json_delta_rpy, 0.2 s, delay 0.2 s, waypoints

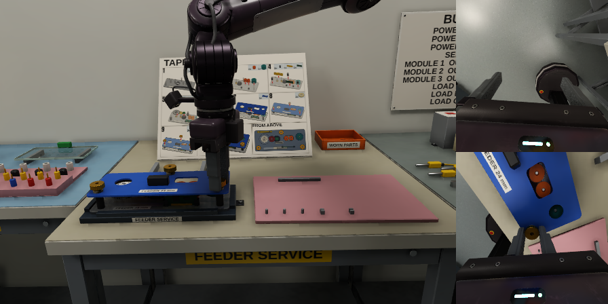R 378 -137 67, 0 0 -100, 31 -95 0, 25. L 486 356 158, 0 0 -100, 0 -100 0, 110. Base. Camera -14 278 307, 63 -71 -31, -76 -65 -4

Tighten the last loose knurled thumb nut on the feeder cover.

{"right": {"position": {"x": 0.7, "y": -0.1, "z": -0.3}, "rotation": {"roll": -0.1, "pitch": 0.0, "yaw": -16.5}, "grip": 0.00}, "left": {"position": {"x": 0.0, "y": -0.3, "z": -0.1}, "rotation": {"roll": 0.1, "pitch": 0.0, "yaw": 0.0}}, "base": {"forward": 0.1, "left": 0.1, "turn_left": 0.0}}
